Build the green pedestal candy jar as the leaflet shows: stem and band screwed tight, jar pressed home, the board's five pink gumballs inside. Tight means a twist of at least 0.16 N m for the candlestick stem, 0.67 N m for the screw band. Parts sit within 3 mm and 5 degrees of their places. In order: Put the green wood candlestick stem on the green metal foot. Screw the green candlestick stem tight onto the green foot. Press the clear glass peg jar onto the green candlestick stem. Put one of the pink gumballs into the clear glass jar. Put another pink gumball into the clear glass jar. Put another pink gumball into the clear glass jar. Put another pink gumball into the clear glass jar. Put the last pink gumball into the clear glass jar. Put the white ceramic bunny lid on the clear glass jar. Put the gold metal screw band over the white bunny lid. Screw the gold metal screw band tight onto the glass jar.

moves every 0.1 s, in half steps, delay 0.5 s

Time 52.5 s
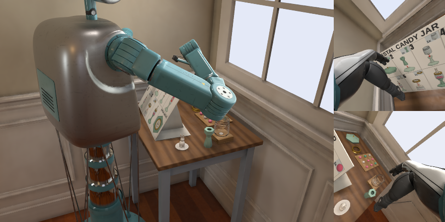C527 R541620531500600500577500564096t515488623i521606624m504606625e541595448 L472625608500600500423500436096t515512623i521394624m504394625e390610609

hold
R500496500 L500496500
R500484500e492498504 L500484500e502490494
R500468500e486490504 L500468500e502476488
R498456499e483478505 L498456499e502464488
R498448499e487472507 L498446499e505460494
R500448500e489468507 L500448500e505460494
R502454501e491468505 L502454501e502460494
R500454500e491468505 L500456500e502460494
R500458500e490468502 L500458500e501462493
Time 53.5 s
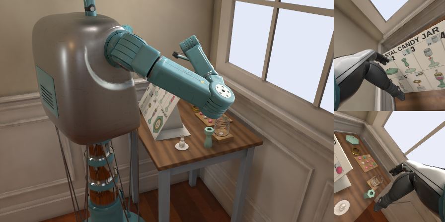C527 R541615531500600500577500564096t515488623i521606624m504606625e539594449 L472620609500600500423500437096t515512623i521394624m504394625e390608608

R500460500e490466502 L500460500e501462493
R500458500e490468502 L500458500e501462493
R500458500e489470504 L500458500e502462494
R500462500e489472504 L500462500e501464493
R500472500e486476502 L500472500e496468489
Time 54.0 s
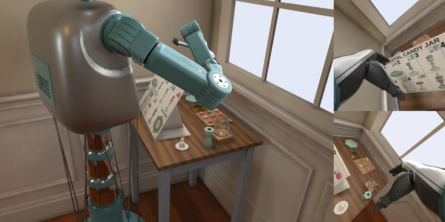C527 R541601531500600500577500564096t515488623i521606624m504606625e536586450 L472607608500600500423500436096t515512623i521394624m504394625e392597607

R500488500e486492502 Le496482489
hold
hold
hold
hold
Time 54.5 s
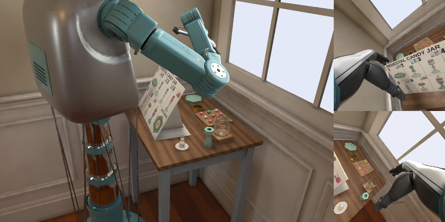C527 R541591531500600500577500564096t515488623i521606624m504606625e533577451 L472596608500600500423500436096t515512623i521394624m504394625e392587605

L500498500
B500500498
B500501492
B499502485
B499503479
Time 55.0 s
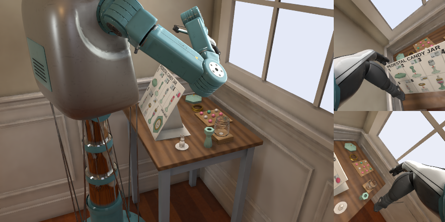C527 R541590531500600500577500564096t515488623i521606624m504606625e532576451 L472596608500600500423500436096t515512623i521394624m504394625e391585603

B499504473
B498504467
B498505461
B498506455
B498507450
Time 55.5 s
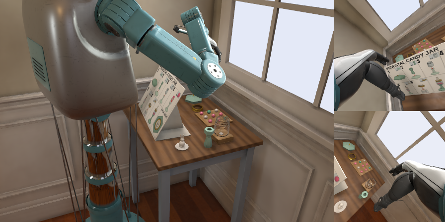C527 R541590528500600500579500561096t515488623i521606624m504606625e530576449 L475596607500600500421500439096t515512623i521394624m504394625e393584605

B498507445
B498508440
B497508436
B497509432
B497509429
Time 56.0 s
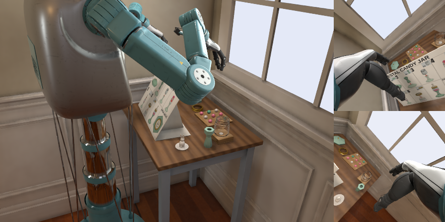C527 R542590512500600500587500549096t515488623i521606624m504606625e520576437 L488596601500600500413500451096t515512623i521394624m504394625e406584610

B497510426
B497510423
B497511420
B497511419
B497511418
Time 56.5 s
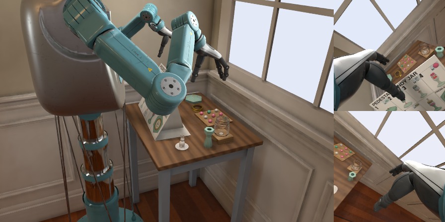C527 R538590487500600500597500526096t515488623i521606624m504606625e499576420 L507596586500600500403500474096t515512623i521394624m504394625e429584614

B497511417
B497511417
B497511417
B497511418
B497510420
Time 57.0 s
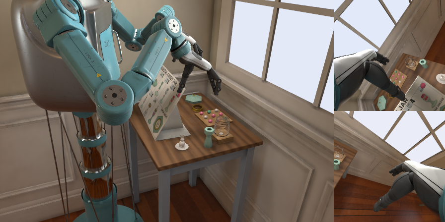C527 R524590458500600500600500496096t515488623i521606624m504606625e468576405 L525596561500600500400500504096t515512623i521394624m504394625e459584612

B497510422
B497510424
B497510426
B497509430
B497509434
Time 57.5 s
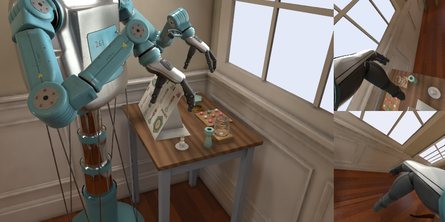C527 R504590435500600500595500467096t515488623i521606624m504606625e432576401 L535596534500600500405500533096t515512623i521394624m504394625e488584600

B497508438
B497508442
B498507447
B498506452
B498505458
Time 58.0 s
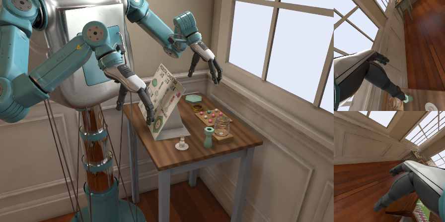C527 R476590418500600500580500440096t515488623i521606624m504606625e399576408 L535596503500600500420500560096t515512623i521394624m504394625e510584582

B499505464
B499504469
B499503475
B499502482
R500500500 B499502489
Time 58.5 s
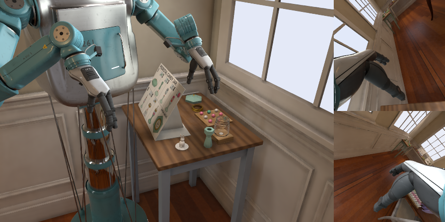C527 R455590412500600500566500424096t515488623i521606624m504606625e377576418 L531596483500600500435500576096t515512623i521394624m504394625e523584565

B500501495
hold
hold
hold
hold
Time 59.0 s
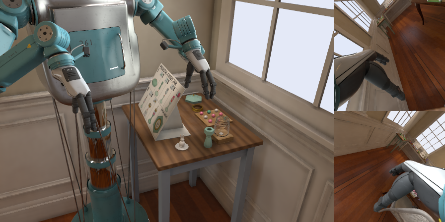C527 R444590411500600500558500418096t515488623i521606624m504606625e366576425 L527596474500600500442500582096t515512623i521394624m504394625e528584555

hold
hold
hold
B493502505
B479505513
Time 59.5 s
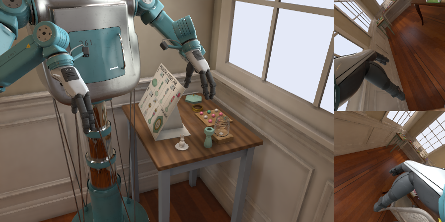C527 R444590411500600500557500418096t515488623i521606624m504606625e366576426 L527596473500600500443500582096t515512623i521394624m504394625e528584554

B466509521
B460510525
B464509522
B478506514
hold
hold
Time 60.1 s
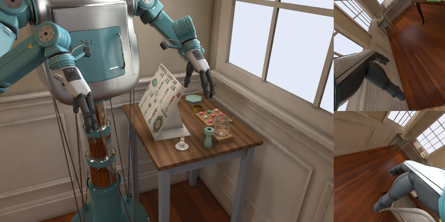C527 R445591414500600501559501419096t515488623i521606624m504606625e366576429 L527596477500600501441499581096t515512623i521394624m504394625e526584560

hold
hold
hold
hold
hold
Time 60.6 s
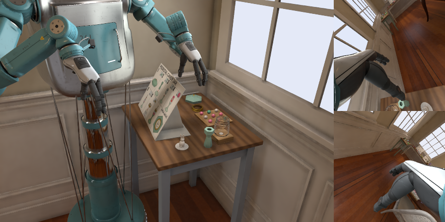C527 R446589432500600500564500423096t515488623i521606624m504606625e367576440 L523595501500600500436500577096t515512623i521394624m504394625e518584581

hold
R499510502e505520507 L499510502e497514497
R499524502e511546514 L499524502e492534494
R500538500e515564517 L500538500e491550492
R501538498e516564515 L501538498e491550492
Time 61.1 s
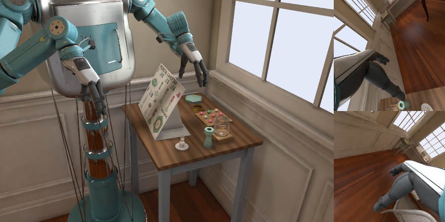C527 R446590431500600500564500423096t515488623i521606624m504606625e367576439 L524596500500600500436500577096t515512623i521394624m504394625e519584580

R500528500e516552515 L501528498e492540491
Re514532514 Le492522494
R500502500
hold
hold
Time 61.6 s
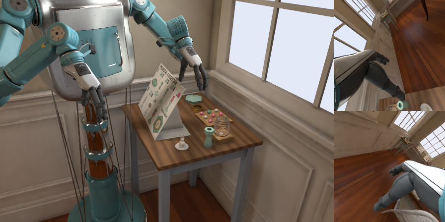C527 R446595431500600500564500423096t515488623i521606624m504606625e369584442 L524601499500600500436500577096t515512623i521394624m504394625e517591580

L500502500
L499502502500498500500t500497501i500503501m500503500
L503508505500492500500t500492501i500508501m500509500
L507514508500484500500t500489501i500511501m500512500
L511522512500474500500t500488500i500512500m500512500
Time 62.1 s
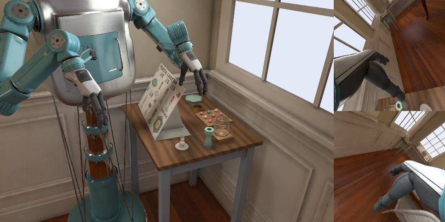C527 R447598431500600500564500423096t515488623i521606624m504606625e371592445 L524604499500600500436500577096t515512623i521394624m504394625e516596578

L513530516500466500500t500489500i500511500m500512500
L515532517500462500500t500488500i500511500m500512500
L515532517500462500500t500493500i500504500m500503500
L516532518500462500500t501480499i500512500m500506500
L516534518501462498500t500498500i500502500m500503500
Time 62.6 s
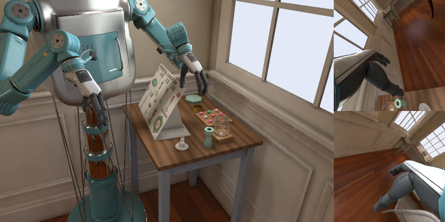C527 R447598431500600500564500423096t515488623i521606624m504606625e371592444 L525606501500600500430500571084t515503625i521404626m504403625e515597579

L515534517501462498500t500488499i500509499m500507499
L515532517500462500500t499507500i500497500m500501500
L516532518500460500500
L515532517500460500500
L515532517501462498500t500503500
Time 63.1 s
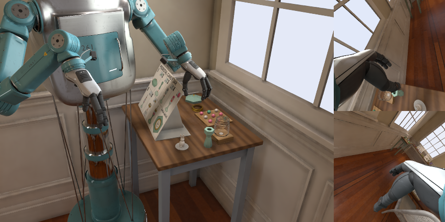C527 R447598431500600500564500423096t515488623i521606624m504606625e371592444 L529615505499600500410499543053t516485624i521419626m504415625e510601580

L515532517501462498500
L516532518500462500500
L516532518500462500500
L515532517500462500500
L515532517500462500500
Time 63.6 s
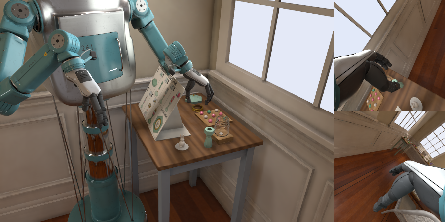C527 R447598431500600500564500423096t515488623i521606624m504606625e371592444 L533623509499600500401499511056t515488624i521418626m504418625e504605579

L515534517501462498500e466514478
L516534518501462498500e460516473
L515532517500462500500e467512474
L515532517500462500500e477508474
L515532517501462498500e482504475
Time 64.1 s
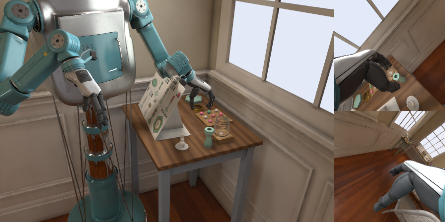C527 R447598431500600500564500423096t515488623i521606624m504606625e371592444 L537632515499600500404499472057t515489624i521417626m504418625e499608575

L516532518501462498500e487502474
L516532518500462500500
L515532517500464500500
L515530517501462498500
L515532517501462498500
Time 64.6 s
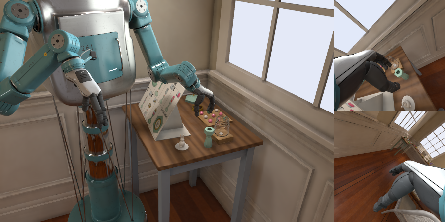C527 R447598431500600500564500423096t515488623i521606624m504606625e371592444 L541641519499600500420499440057t515489624i521417626m504418625e491611569

L515532517498462499500
L515532517498462499500
L516532518500462500500
L516530515500464500500
L516528515500466500500
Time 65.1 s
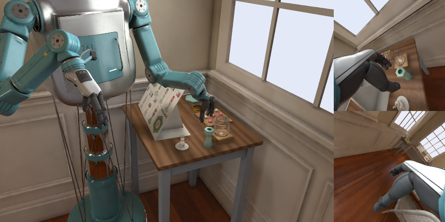C527 R447598431500600500564500423096t515488623i521606624m504606625e371592444 L545649524499600500443500418057t515489624i521417626m504418625e489611562

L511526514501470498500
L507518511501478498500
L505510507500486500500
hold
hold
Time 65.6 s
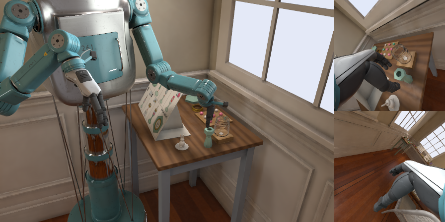C527 R447598431500600500564500423096t515488623i521606624m504606625e371592444 L550658528500600500478500403057t515489624i521417626m504418625e491608555

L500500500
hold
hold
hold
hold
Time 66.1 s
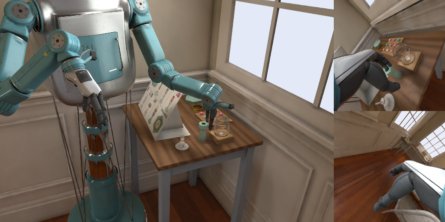C527 R447598431500600500564500423096t515488623i521606624m504606625e371592444 L551662531500600500492500400057t515489624i521417626m504418625e494606551

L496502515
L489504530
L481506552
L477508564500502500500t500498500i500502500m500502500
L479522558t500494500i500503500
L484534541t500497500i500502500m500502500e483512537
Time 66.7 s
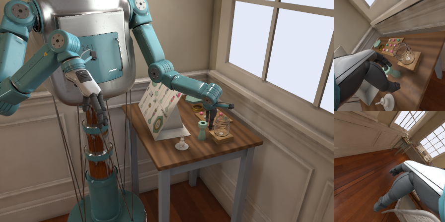C527 R447598431500600500564500423096t515488623i521606624m504606625e371592444 L551662531500600500492500400057t515489624i521417626m504418625e494606551

L491534521t500497500i500502500
L498528506t501492499i500506499m500504499
L500518500t500496500i500505500m500505500
Lt500496500i500505500m500510500
L500502500t500497500i500504500m500504500
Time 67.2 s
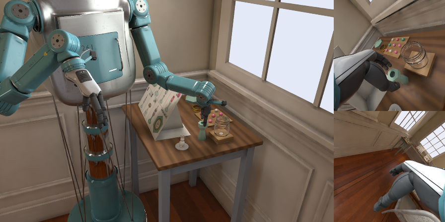C527 R446598431500600500564500423096t515488623i521606624m504606625e371592444 L546665544500600500491500400052t515486624i521419626m504419625e487611562

Lt500497500i500505500m500505500
Lt500499500i500502500m500501500
Lt500491499i500506499m500504499
Lt501483496i500510497m500506498
Lt501480495i500512497m500507498
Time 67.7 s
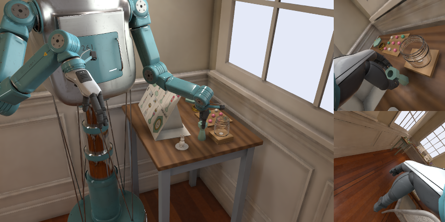C527 R447598431500600500564500423096t515488623i521606624m504606625e371592444 L546671546500600500491500400040t515481624i521425625m504426625e487612565

Lt502479495i500513497m500508498
hold
L500498500i499513497
R500490500e505496507 L501488498m500508498e487490487
R500472500e509484515 L500472500e477472471
R500458500e509472518 L498460499e474458466
R499458502e507468516 L497458500e477452468
R499466502e507474516 L500464500e480458471
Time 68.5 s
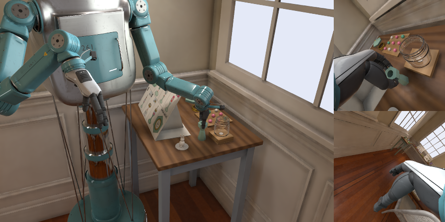C527 R447598431500600500564500423096t515488623i521606624m504606625e371592444 L546671546500600500491500400035t515478624i522428625m504428625e487612565

R500480500e509490515 L501478498e484472472
Re507502511 L500494500e488490480
hold
hold
hold
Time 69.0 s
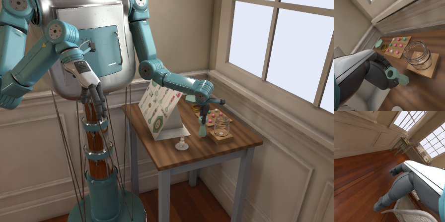C527 R446591431500600500564500423096t515488623i521606624m504606625e373587447 L546663546500600500491500400035t516478624i521428625m504428625e482604558

hold
B500500494
B500500479
B500500461
L498498499 B500500449
